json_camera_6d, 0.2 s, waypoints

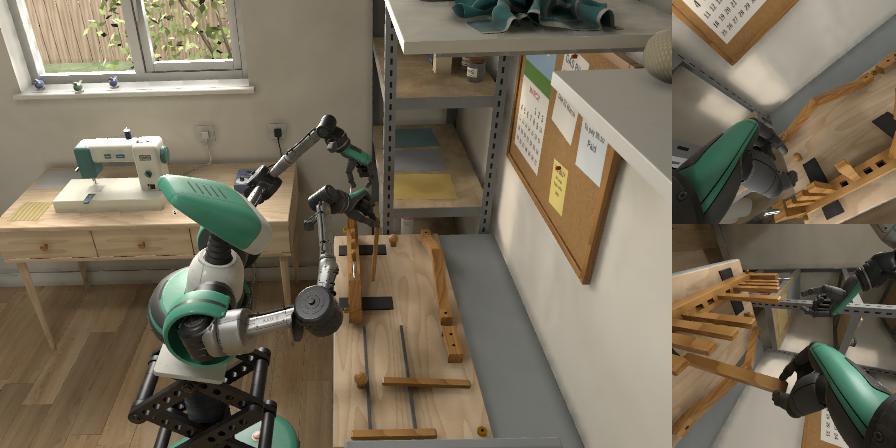R 112 -8 1677, 79 53 31, 1 -52 85, 7, tips 15 32 124, 15 62 125, 7 45 63, -10 42 56, -22 41 51. L 80 -130 1886, 2 85 52, -100 2 2, 16, tips 15 -25 125, 16 -69 125, 6 -43 74, -10 -40 66, -21 -39 60. Base. Camera 1185, -3 -85 -52
{"right": {"position": [0.112, -0.008, 1.677], "rotation": [-0.613, 0.670, 0.419, 0.012, -0.522, 0.853], "gripper": 0.007, "thumb": [0.015, 0.032, 0.124], "index": [0.015, 0.062, 0.125], "middle": [0.007, 0.045, 0.063], "ring": [-0.010, 0.042, 0.056], "little": [-0.022, 0.041, 0.051]}, "left": {"position": [0.080, -0.130, 1.886], "rotation": [-0.008, 0.520, -0.854, -1.000, 0.017, 0.020], "gripper": 0.016, "thumb": [0.015, -0.025, 0.125], "index": [0.016, -0.069, 0.125], "middle": [0.006, -0.043, 0.074], "ring": [-0.010, -0.040, 0.066], "little": [-0.021, -0.039, 0.060]}, "base": [0.000, 0.000, 0.000]}

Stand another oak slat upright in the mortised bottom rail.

{"right": {"position": [0.098, -0.029, 1.721], "rotation": [-0.594, 0.685, 0.423, 0.003, -0.523, 0.852], "gripper": 0.000, "thumb": [0.016, 0.042, 0.122], "index": [0.016, 0.054, 0.123], "middle": [0.007, 0.045, 0.063], "ring": [-0.011, 0.042, 0.056], "little": [-0.021, 0.041, 0.051]}, "left": {"position": [0.080, -0.130, 1.886], "rotation": [-0.008, 0.519, -0.855, -1.000, 0.017, 0.020], "gripper": 0.016, "thumb": [0.015, -0.025, 0.124], "index": [0.015, -0.069, 0.125], "middle": [0.006, -0.043, 0.074], "ring": [-0.010, -0.040, 0.066], "little": [-0.021, -0.040, 0.059]}, "base": [0.000, 0.000, 0.000]}
